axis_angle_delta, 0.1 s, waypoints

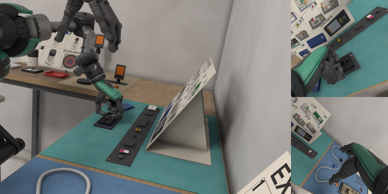R 480 -189 308, 0 0 -100, 100 0 0, 96, tips 15 -12 123, 21 106 124, 4 106 125, -13 107 122, -28 104 102. L 466 139 18, 0 -1 -100, -100 7 -1, 10, tips 18 -29 106, 18 -65 107, 7 -44 68, -10 -41 61, -21 -40 55. Base. Camera 666 -713 359, -9 96 -27, 98 13 14

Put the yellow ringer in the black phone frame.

right position: 0.0 0.0 -0.1
left position: 0.0 0.0 0.6; rotation: 0.90 -0.42 0.08 0.1; gripper: 1.3; thumb: 0.0 0.2 0.0; index: 0.0 -0.2 0.1; middle: 0.0 0.0 0.6; ring: 0.0 0.0 0.2; little: 0.0 0.0 0.1
base: 0.0 0.0 0.0
